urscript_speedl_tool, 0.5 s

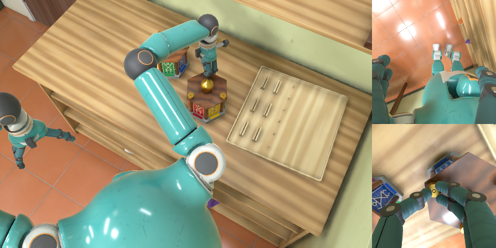R 46 1102 790, 2 100 -3, 43 -4 -90, 5, tips 0 -12 146, 12 10 146, -12 10 146. L -421 881 371, 0 100 0, 88 0 47, 126, tips 0 75 145, 12 -74 147, -12 -74 147. Base. Camera 1257, -3 89 45, 100 3 0

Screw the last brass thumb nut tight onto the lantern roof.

speedl(in_tool([0.001, 0.000, 0.002, 0.00, -0.06, 1.87]), a=5) # right
rq_move(242) # right
set_thumb([0.000, 0.000, 0.000]) # right
set_index([0.000, 0.000, 0.000]) # right
set_middle([0.000, 0.000, 0.000]) # right
speedl(in_tool([0.000, 0.000, 0.000, 0.00, 0.00, 0.00]), a=5) # left
rq_move(0) # left
set_thumb([0.000, 0.000, 0.000]) # left
set_index([0.000, 0.000, 0.000]) # left
set_middle([0.000, 0.000, 0.000]) # left
set_base([0.000, 0.000, 0.000])
